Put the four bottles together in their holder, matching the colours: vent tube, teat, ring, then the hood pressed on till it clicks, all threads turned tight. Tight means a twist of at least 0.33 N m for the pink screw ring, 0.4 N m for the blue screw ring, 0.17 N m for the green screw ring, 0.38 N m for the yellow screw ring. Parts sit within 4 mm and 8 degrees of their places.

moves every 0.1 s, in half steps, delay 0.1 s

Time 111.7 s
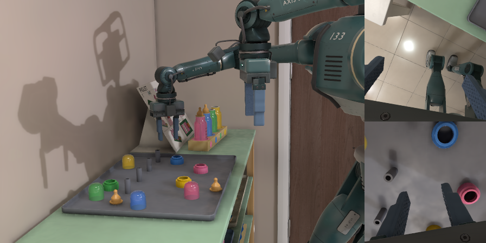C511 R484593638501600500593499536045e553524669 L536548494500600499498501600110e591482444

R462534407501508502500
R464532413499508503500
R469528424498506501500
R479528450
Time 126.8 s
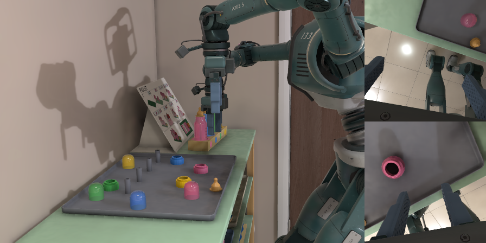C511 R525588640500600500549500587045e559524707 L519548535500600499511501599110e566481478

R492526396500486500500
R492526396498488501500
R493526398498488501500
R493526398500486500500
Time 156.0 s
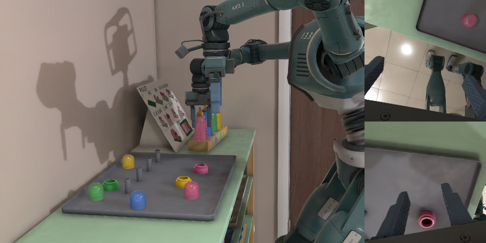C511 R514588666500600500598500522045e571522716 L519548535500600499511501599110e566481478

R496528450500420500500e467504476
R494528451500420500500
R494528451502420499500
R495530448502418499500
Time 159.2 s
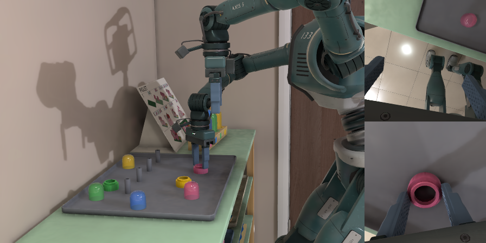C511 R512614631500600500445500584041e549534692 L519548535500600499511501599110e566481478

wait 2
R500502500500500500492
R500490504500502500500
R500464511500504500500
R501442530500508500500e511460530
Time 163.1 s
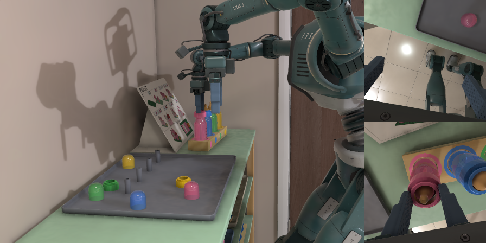C511 R515581715500600499529500596038e589518725 L519548535500600499511501599110e566481478

hold
R501500502
R501494502
R500494500
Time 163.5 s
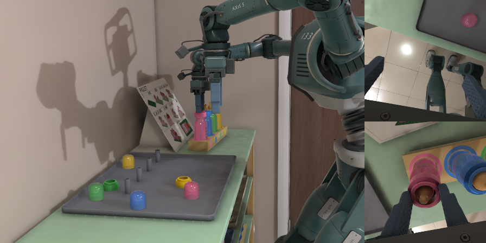C511 R515581715501600499529500596038e589518725 L519548535500600499511501599110e566481478

hold
R502506499
R500512500
hold
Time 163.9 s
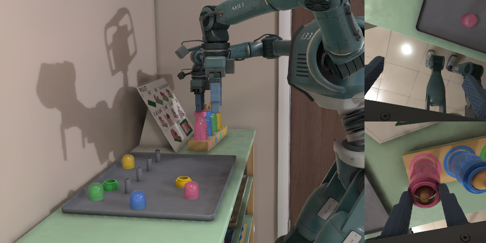C511 R515581715500600500529500596038e589518725 L519548535500600499511501599110e566481478

R500502500
hold
hold
R500510500500500500490
R500516500501508502500
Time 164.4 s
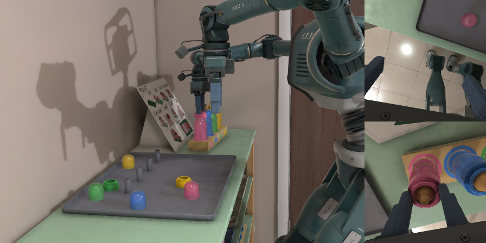C511 R515582715500600500529500596038e589518725 L519548535500600499511501599110e566481478

R500514500500546500500
R500516500500586500500e498498501
R500518500498606501500e500498500
R500518500498612501500e500502500
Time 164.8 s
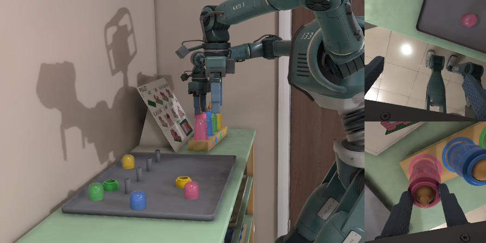C511 R515583715500600501558499581037e589518725 L519548535500600499511501599110e566481478

R500518500498612501500e500504500
R500520500498612501500
R500520500498612501500
R500520500499614503500
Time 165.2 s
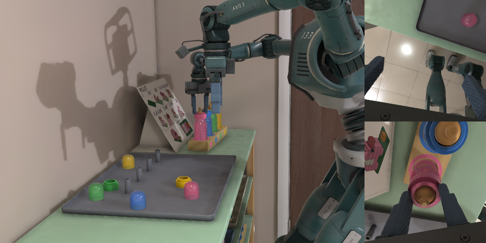C511 R515583715501600501599499512037e588518725 L519548535500600500511501599110e566481478

R501520502499612503500
R501522502499612503500
R501522502499612503500e501500502
R501522502500614500500
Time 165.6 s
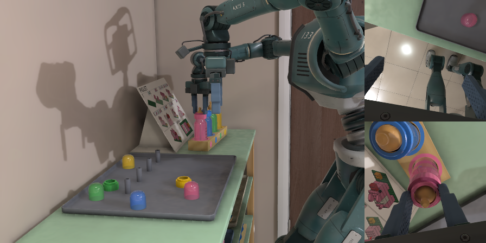C511 R515583715500600500576500435037e588519725 L519548535500600500511501599110e566481478

R501524502500612500500
R501524502500610500500
R503524501500610500500
R503524501498612501500
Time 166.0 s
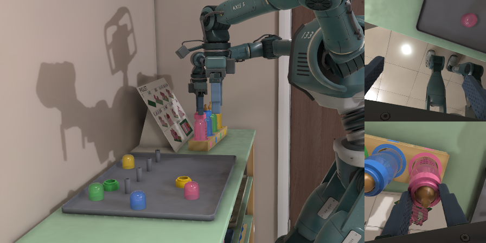C511 R515583715500600500502500400037e588518725 L519548535499600500511500599110e566481478

R503526501498612501500e501502502
R503526501497612499500e496500500
R503526501497612499500e498502501
R502528499497612499500
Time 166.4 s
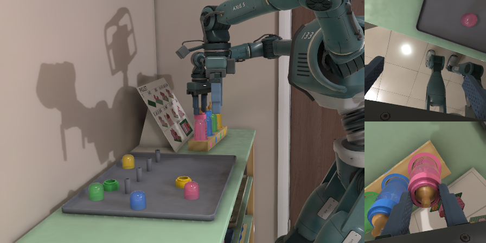C511 R515583715500600501428500431037e588518725 L519548534500600500511500599110e566481478

R502528499498610501500
R502528499498612501500
R500528500496612501500
R501530502496610501500
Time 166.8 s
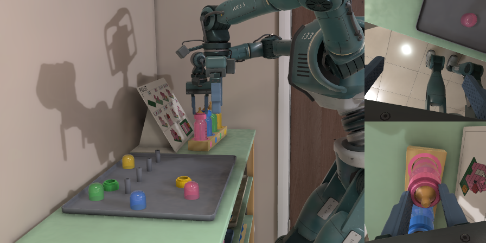C511 R515583715500600501400500508037e588518725 L519548534499600500511500599110e566481478

R501530502498610501500e503502501
R501530502500604500500e503498501
R501530502500564500500
R501530502500524500500
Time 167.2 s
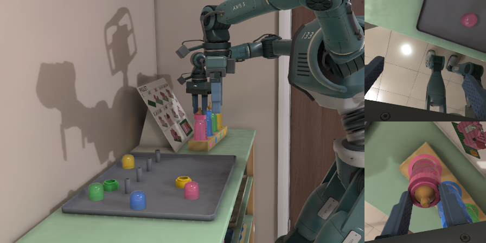C511 R515583715500600500437500577037e588518725 L519548534499600500511500599110e566481478

hold
hold
R503516501
R503504501500492500510
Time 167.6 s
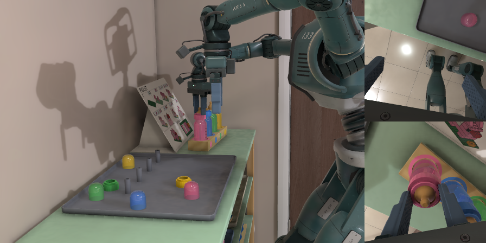C511 R515583715500600500445500584037e588518725 L519548534499600500511500599110e566481478

R501498502500452500507
R501496502500408500500
R500494500500388500500
R500498500502384499500
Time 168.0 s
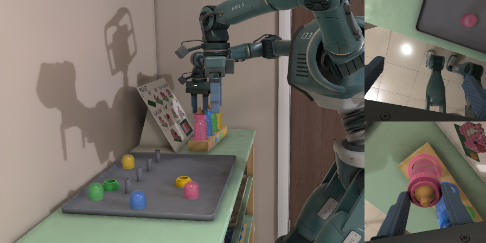C511 R515583715500600500419500559044e589518725 L519548535500600499511501599110e566481478

R500500500502384499500
R500500500500384500500
R500500500500382500500e501496502
R500502500500384500500
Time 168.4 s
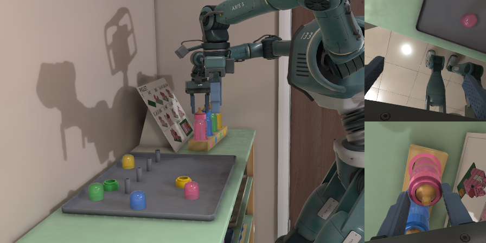C511 R515582715500600500403500475044e589519725 L519548535500600499511501599110e566481478

R499500498500382500500
R500502500500382500500
R500500500500384500500
R500500500502386499500e501496502
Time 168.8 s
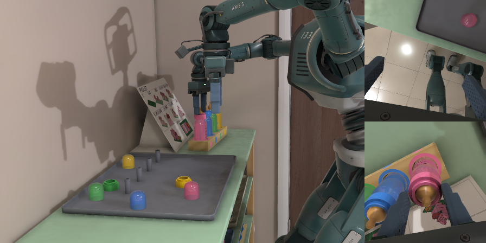C511 R515582715500600500459500409044e589518725 L519548535500600499511501599110e566481478

R500500500502382499500
R500500500500384500500
R500502500500384500500
R500502500500384500500
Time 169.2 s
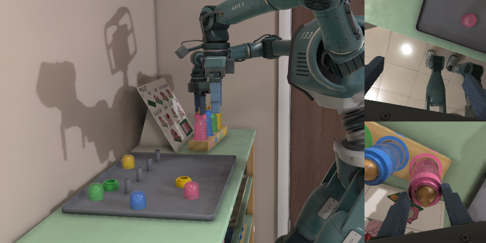C511 R515582715500600500544500410044e589518725 L519548535500600499511501599110e566481478

R500500500500384500500e498496501
R500500500500384500500
R500500500500382500500
R501500502502382499500
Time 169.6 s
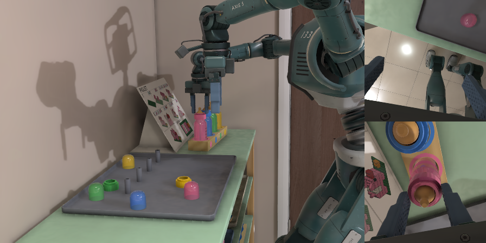C511 R515582715500600500597500476044e589518725 L519548535500600499511501599110e566480478

R501500502502384499500
R500500500502384499500
R500500500500384500500e498494501 Le501500502
R500502500500390500500
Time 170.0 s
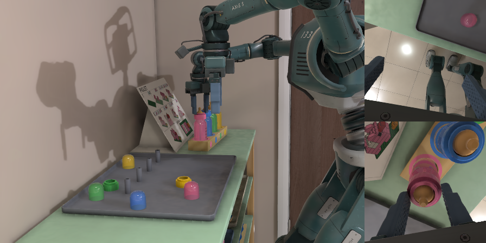C511 R515582715500600500580500560044e589519725 L519548535500600499511501599110e566480478

R500510500500432500500
R500520500
R500516500500496500500
hold
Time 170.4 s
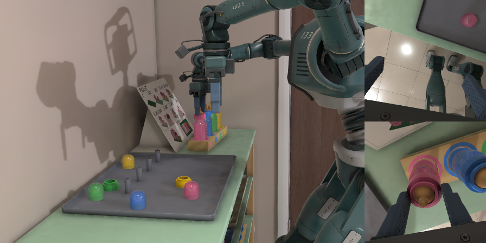C511 R515583715499600500539500592044e589518725 L519548535500600499511501599110e566480478

hold
hold
R502518499499548498484
R502520499499594498500
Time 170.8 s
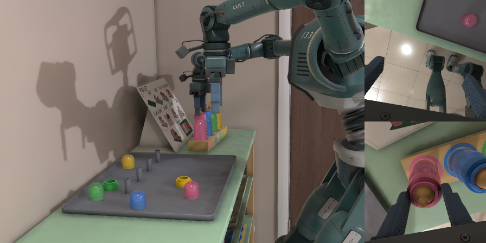C511 R515583715499600500542500591044e589518725 L519548535500600499511501599110e566480478

R500524500497610499500
R501526502497612499500
R503528501497612499500e498502501
R503530501498614501500
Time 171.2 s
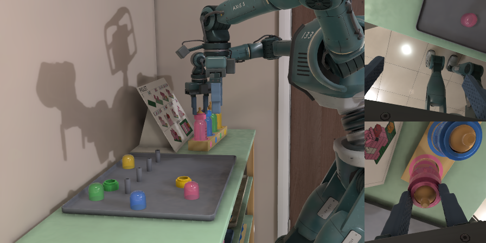C511 R515583715500600501595500532037e588519725 L519548535499600500511500599110e566480478

R503532501498612501500
R501534502498614501500
R501538502498612501500
R501540502498612501500
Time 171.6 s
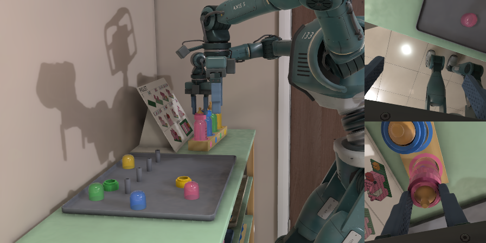C511 R515584715500600500588500452037e588519725 L519548534499600500511500599110e566481478

R503542503500612500500e498504501
R503544503500612500500e500502500
R503546503499614498500
R503548503499612498500
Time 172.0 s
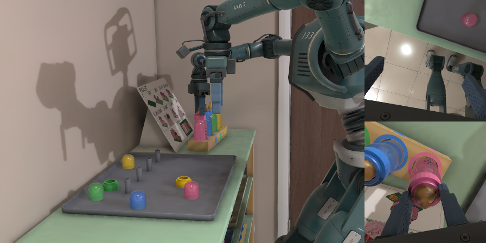C511 R515584715499600500524501403037e588518725 L519548534499600500511500599110e566480478

R503550503499612498500
R503552503497612499500
R503552503497608499500
R504552500497602497500
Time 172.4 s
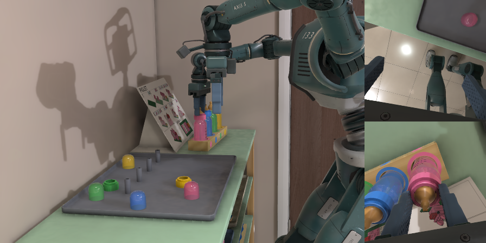C511 R515584715499600501445500417037e588519725 L519548534499600500511500599110e566480478

R503552501496600500500e496508500
R503552501496600500500e500504500
R503552501496602500500
R503552501496596500500
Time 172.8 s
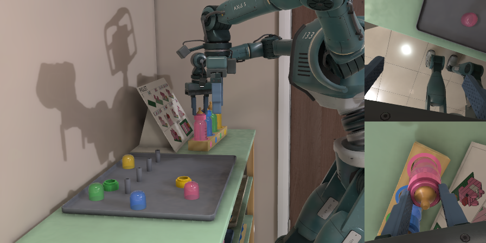C511 R515584715500600502403500476037e588518725 L519548534499600500511500599110e566480478

R503552503496566501500
R503552503496536501500
R495506504499498498500
hold
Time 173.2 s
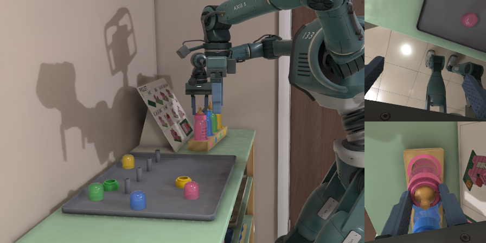C511 R515584715500600501401500513037e588519725 L519548534499600500511500599110e566481478

hold
R500508500
R498508501501502502500
hold
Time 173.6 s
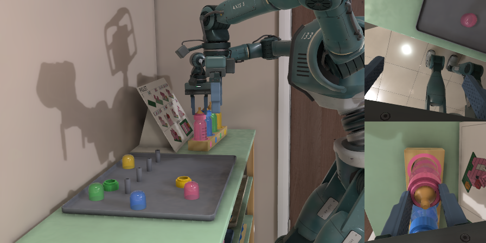C511 R514584716501600501400501508037e588519725 L519548535500600499511501599110e566481478

R498518501501504502500
R498532501501506502500
R499538503501510502500
R499538503500516500500
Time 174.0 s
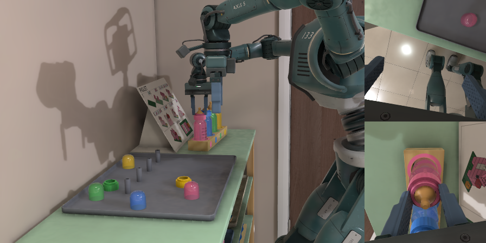C511 R514584715501600501401501510037e587519725 L519548534499600500511500599110e566480478

R499538503500514500500
hold
hold
R501520504499504503500
